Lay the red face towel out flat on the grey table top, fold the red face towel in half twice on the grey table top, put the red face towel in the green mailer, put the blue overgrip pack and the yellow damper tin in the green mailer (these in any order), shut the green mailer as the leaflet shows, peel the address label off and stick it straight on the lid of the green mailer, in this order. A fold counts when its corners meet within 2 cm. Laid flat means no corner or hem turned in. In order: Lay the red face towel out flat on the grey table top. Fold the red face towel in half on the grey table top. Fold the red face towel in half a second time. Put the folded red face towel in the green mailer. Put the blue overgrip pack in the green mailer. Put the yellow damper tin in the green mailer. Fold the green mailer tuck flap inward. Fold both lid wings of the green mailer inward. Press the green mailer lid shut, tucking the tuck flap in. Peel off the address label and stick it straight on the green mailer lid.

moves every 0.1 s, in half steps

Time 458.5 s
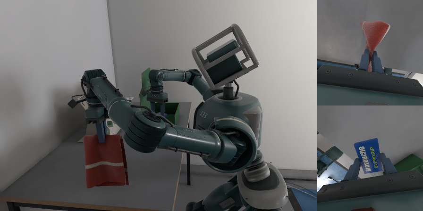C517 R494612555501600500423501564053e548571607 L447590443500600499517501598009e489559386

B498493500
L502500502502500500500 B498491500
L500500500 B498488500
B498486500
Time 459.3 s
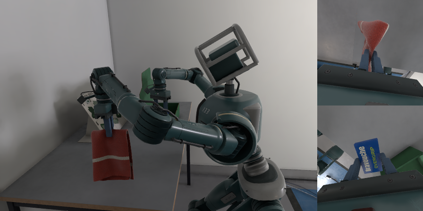C517 R499612568501600500423501564053e552571618 L452590455500600500518500598009e494559397

B496476500
B495474500
B495472500
B494470500
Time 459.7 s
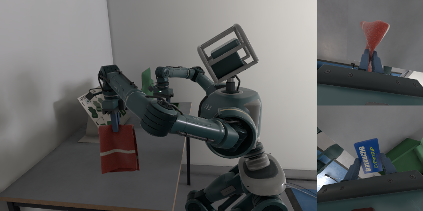C517 R503612579501600500423501564053e556571629 L456590466500600500518500598009e498559407

B494469500
B494468500
B494466500
B494465500
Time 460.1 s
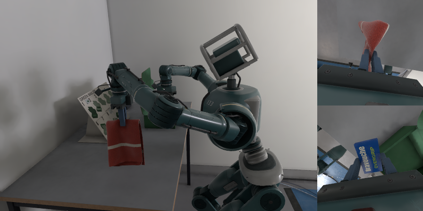C517 R507612591501600500423501564053e561571642 L460590478500600500518500598009e502559421

B494464500
B493463500
B493462500
B493461500
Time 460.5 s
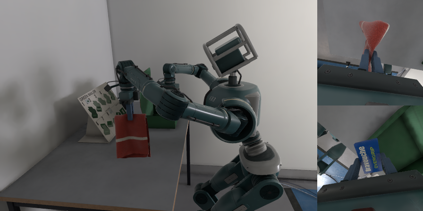C517 R514612608501600500423501564053e567571657 L466590496500600500518500598009e508559436

B493460500
B492460500
B492460500
B493460500
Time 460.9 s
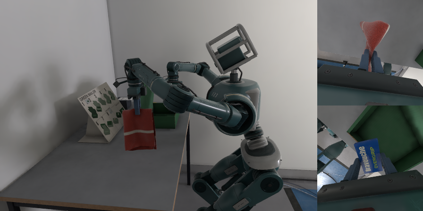C517 R519612623501600500423501564053e573571674 L472590510500600500518500598009e514559453

B493460500
B493460500
B493460500
B493460500
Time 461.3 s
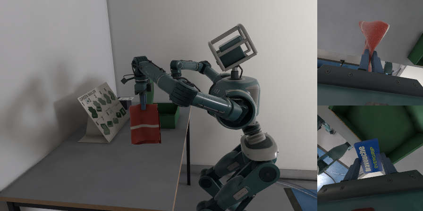C517 R525612640501600500423501564053e579571691 L478590527500600500518500598009e520559470

B493461500
B493462500
B493463500
B493464500
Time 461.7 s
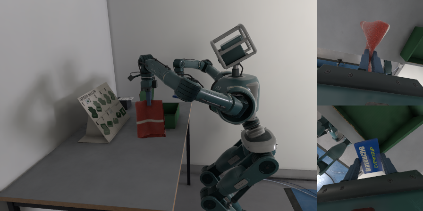C517 R531612658501600500423501564053e585571707 L484590545500600500518500598009e526559486

B493465500
B494466500
B494467500
B494468500
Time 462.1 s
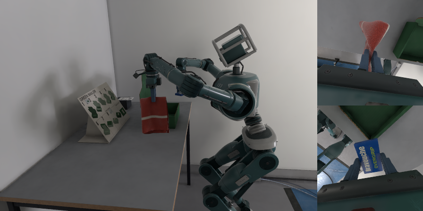C517 R537612672501600499423501564053e590571721 L489590559500600500518500598009e531559500

B494470500
B495472500
B496474500
B496476500
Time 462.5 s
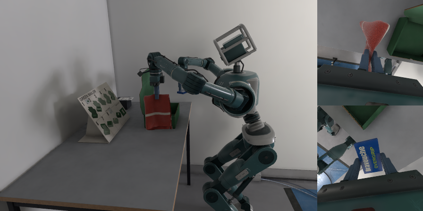C517 R541612683501600499423501564053e594571733 L494590570500600500518500598009e536559512

B496478500
B496479500
B496481500
B497484500
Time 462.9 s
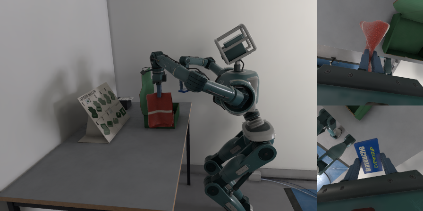C517 R544612692501600499423501564053e597571742 L497590579500600500518500598009e539559521

B498486500
B498488500
B498490500
B498493500
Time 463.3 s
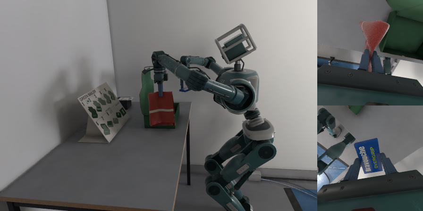C517 R546612696501600499423501564053e599571747 L499590583500600500518500598009e541559526

B499496500
B500498500
hold
hold
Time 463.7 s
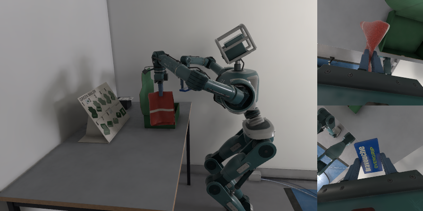C517 R546612697501600500423501564053e600571748 L499590584500600500518500598009e541559527

hold
hold
hold
hold
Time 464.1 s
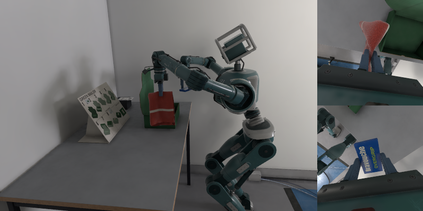C517 R546612697501600500423501564053e600571748 L499590584500600500518500598009e541559527

hold
hold
hold
hold
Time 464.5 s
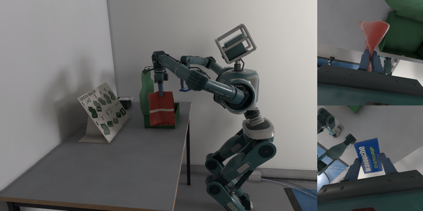C517 R546612697501600500423501564053e600571748 L499590584500600500518500598009e541559527

hold
hold
L484500533
L470504567502502500500
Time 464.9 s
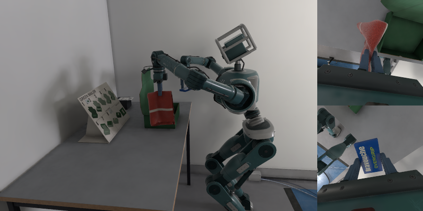C517 R546612697501600500423501564053e600571748 L497590589500600500518500598009e540558529

L475518583
L488532581
L498546580e478506552
L503554579
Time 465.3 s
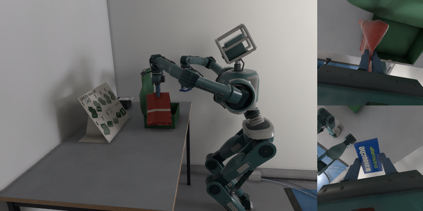C517 R546612697501600500423501564053e600571748 L494598607500600500518500598009e534559543

L507558577
L509560576
L512562573
L513564571
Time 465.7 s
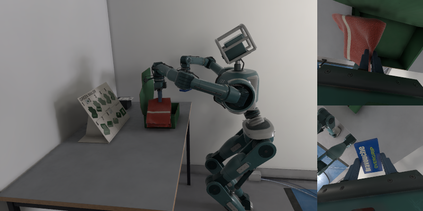C517 R546612697501600500423501564053e600571748 L497612623500600500519500598009e530564554

L513564569e486522552
L514564567e488524553
L512562564e490526553
L511560562e492528554
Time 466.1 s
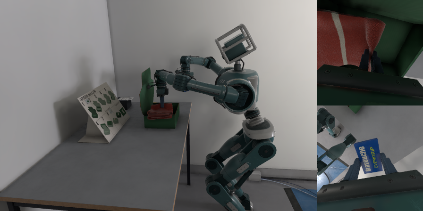C517 R546612697501600500423501564053e600571748 L500626637500600500519500598009e527569566

L510556558e495528550
L510550554e497526549
L509546549
L510542547
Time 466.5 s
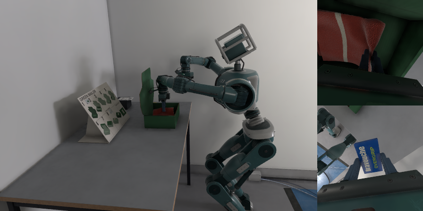C517 R546612697501600500423501564053e600571748 L502635647500600500519500598009e527575577

L510540547
L508536545500502500517
L506524530
L502506517502500500531
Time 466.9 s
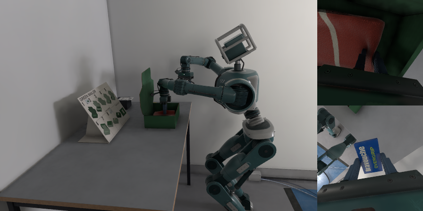C517 R546612697501600500423501564053e600571748 L503643656500600499519501598021e528580586

L502498511
L502496511
hold
hold
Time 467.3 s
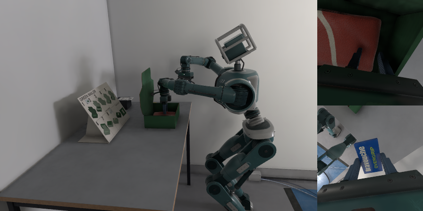C517 R546612697501600500423501564053e600571748 L504642658500600500519500598042e529580587

hold
L501470496
L504438493498500500500
L508424483e505454485
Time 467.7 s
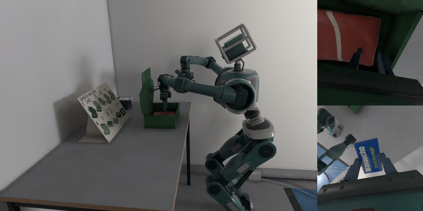C517 R546612697501600500423501564053e600571748 L504636657500600500519500598042e529577586

L511422472e505448470
L512420458502504500500
L508420446505510503494
L498420436511518507500
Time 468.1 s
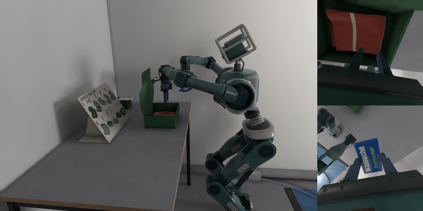C517 R546612697501600499423501564053e600571748 L506619649499600502522498597037e529567576

L490418428516526510500
L480418424519534515500
L474420424523538515500e516484393
L474430433525540516500
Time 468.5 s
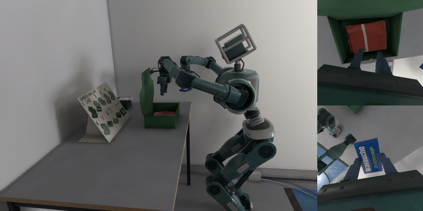C517 R546612697501600499423501564053e600571748 L502601633491598518545488588036e530562553

L476440441525542518500
L480452452523542517500
L482460461525542516500
L483464467525542516500
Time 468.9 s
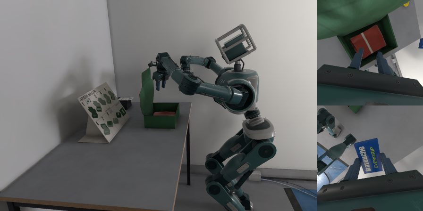C517 R546612697501600499423501564053e600571748 L497589621488590542575480563036e533566536

L483464467525542518500
L483462465525540518500
L485462466525542516500e513524462
L485464466527542516500
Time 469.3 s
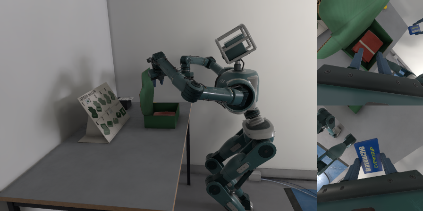C517 R546612697501600500423501564053e600571748 L494580614494579561593482532036e536572527

L487462466527542518500
L488464464525542518500
L485462466525542518500
L480464469523538517500
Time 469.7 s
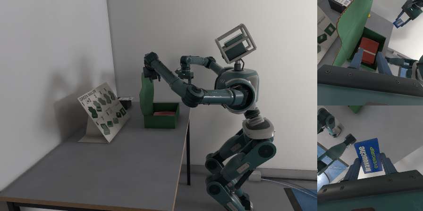C517 R546612697501600500423501564053e600571748 L490572606506565576600492499036e536577524

L473464475521534515500
L455464490516526512500
L439466505510518509500
L446476512
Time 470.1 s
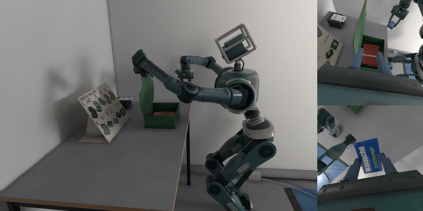C517 R546612697501600500423501564053e600571748 L480565604515557580598500481036e531575535

L460488513502502500500
L467490511500500500500
L467490511
L468490513
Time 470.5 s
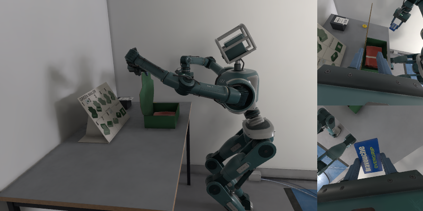C517 R546612697501600500423501564053e600571748 L474563606516557580598500481036e529569548

L471492510
L480494506e511458578
Le509478543
hold
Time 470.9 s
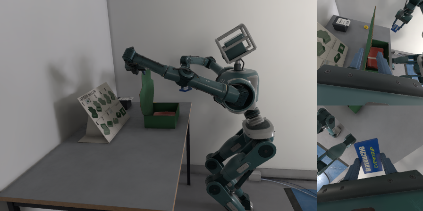C517 R546612697501600500423501564053e600571748 L470562608516557580598500481036e530561562

hold
hold
R470504458500496500500
R441506415500492500500 L500500500
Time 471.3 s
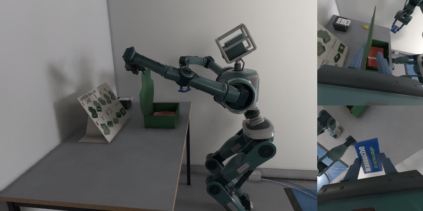C517 R544612694501600499422501563053e596570747 L470561608515557580598500481036e530561562

R430508394500488500500
R431510396500488502500e403472429
R433510399500490502500e409476420 Le501502496
R431508398500490502500e417484414
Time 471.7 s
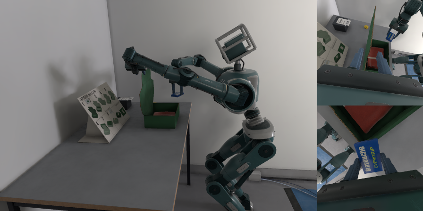C517 R528614672501600500417501556053e574563732 L470561608515558580598500481036e530561563

R429508396500490502500e420492408 Le499504496
R429508398500490502500e428498402
R431510396500490502500e435504397 Le499502494
R433510399500490502500e444508393
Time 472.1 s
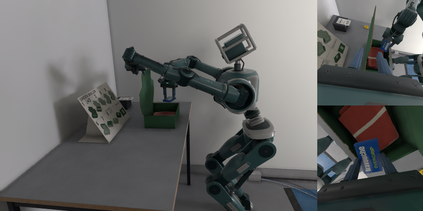C517 R511617647501600500413501549053e557563711 L470562608515558580598500481036e530561563

R437518408500490502500e453514399 Le501504496
R444528420500492502500
R458548441500494502500
R473566465
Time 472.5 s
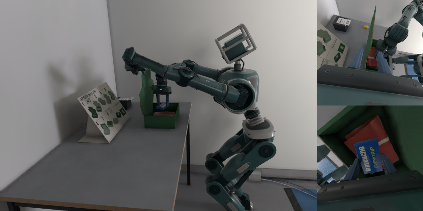C517 R502623633501600500410500544053e549568692 L470562608515557580598500481036e530561563

R487576485500498502500
R497576495e492532498
R500568500e493526503 Le501504496
R500556502500500500518e498526502
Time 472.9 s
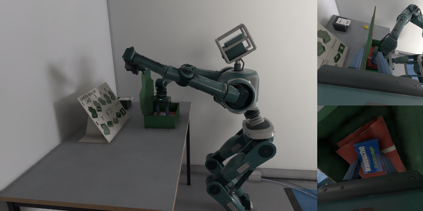C517 R500640631500600500410500544054e546575690 L470562608516557580598500481036e530561563

R500534502e498518502 Le501504494
R500512500e502506500
Le501504496
hold
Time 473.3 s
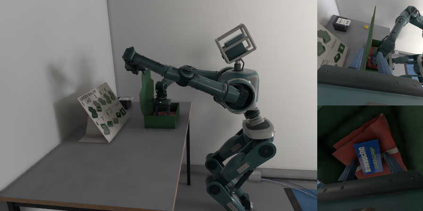C517 R500643631500600500410500544071e546577690 L470562608515557580598500481036e530561563

hold
hold
hold
R500458500
R500418502
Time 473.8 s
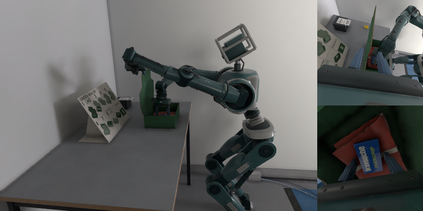C517 R500642631500600501410500544071e546576690 L470562608515557580598500481036e530561562

R502406511498502502500
R505418524498504500503e518456519
R509436549498508500500 Le501504496
R514456573500512502500
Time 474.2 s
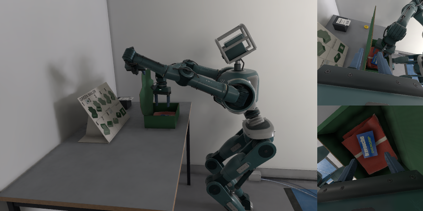C517 R501622636499600499412500547074e550567695 L470562608516557580598500481036e530561563

R519474597497516503500
R522484612497518503500
R523490618498520502500e556496597
R523490618498520502500e560498589 Le501502496
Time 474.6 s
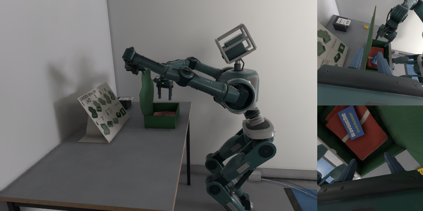C517 R506618659496600497418499558074e559565716 L470562608516557580598500481036e530560563

R523490618498520502500e563504584 L500500500
R521490617497520503500e566510579 Le501504494
R519492617497518503500e567512568
R513494616498520502500e563514557 Le501502496
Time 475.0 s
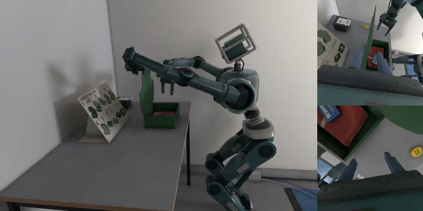C517 R510616682494600496427498568074e574567733 L470562608515558580598500481036e530561563

R495502612498522502500e548518542
R476512605497524503500e531520527 Le499504494
R455524600497526503500e509520512
R438530595497528505500e490520500 Le501504496
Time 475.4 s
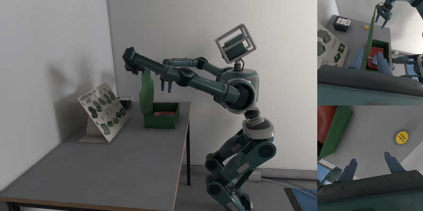C517 R506618708490599494441499581074e581571740 L470562608515557580598500481036e530561563

R428534592497528505500e476520488
R426536592497528505500e465520482 Le501504496
R426536592497528505500
R430534585497528505500
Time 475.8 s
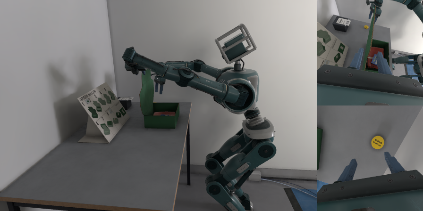C517 R491625728486599493460500592074e574576736 L470562608515557580598500481036e530561562

R456520551499518504500
R484506517
R496498499
hold
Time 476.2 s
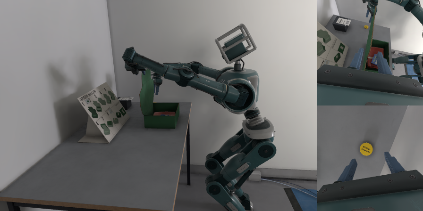C517 R486628735484598494467500594074e570578733 L470562608515557580598500481036e530561563

hold
hold
hold
R498498498
hold
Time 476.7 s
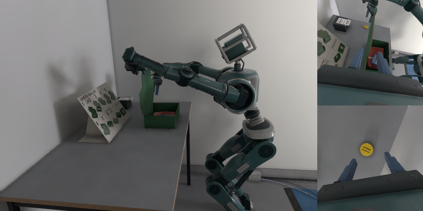C517 R485628735483598494467500594074e570578733 L470562608516557580598500481036e530561563

hold
hold
R498532491
R495564485
R495574485
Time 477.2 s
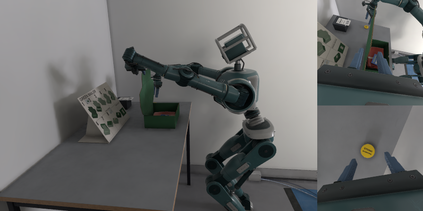C517 R485635733484598494467500594074e569581733 L470562608515557580598500481036e530561563

R495564487e495520497
R496554489 Le501504496
R497546493
R498526498
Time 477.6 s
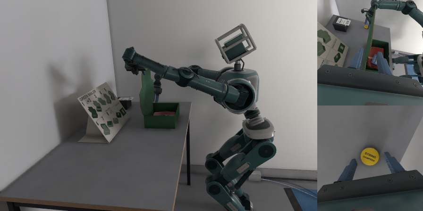C517 R484647731484598494467500594074e568585733 L470562608515557580598500481036e530561562

R498508500
hold
R500500500500500500468
hold
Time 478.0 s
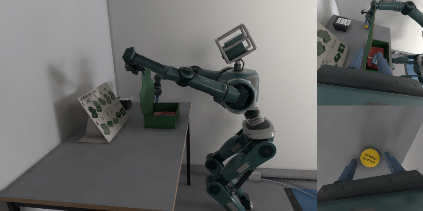C517 R484648731483598494467500594071e568586733 L470562608516557580598500481036e530561563

hold
hold
hold
hold
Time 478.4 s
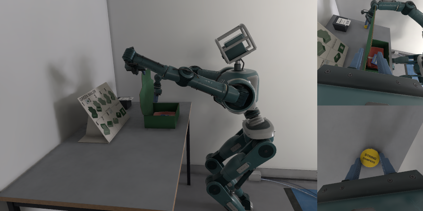C517 R484648731483598494467500594048e568586733 L470562608516557580598500481036e530561563

hold
R500500500500500500492
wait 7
R500498500 Le498510481
R500494500 L500502500e493518468
R500486500e500488500 Le491518465
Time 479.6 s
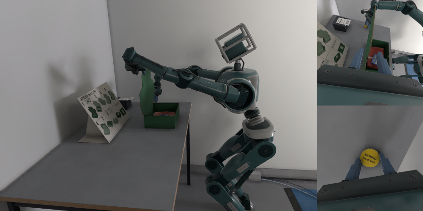C517 R484647731483598494467500594048e568585733 L470562608516558580598500481036e529563559

R500480500e500480500 Le491514465
R502474500e500472500 Le493508466
R502470500e500468500 Le495506468
R500464500e500464500 Le494502470
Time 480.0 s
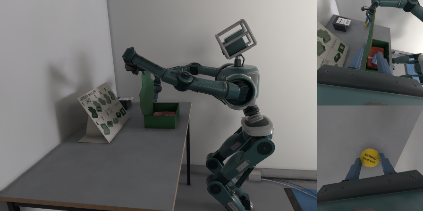C517 R484641731483598494467500594048e568579733 L470562608515558580598500481036e527564552

R500460500e498462500 Le498498473
R500460500e498460500 Le499496475
R500460500e498460500 Le499494477
R498460500e498460500 Le499492477
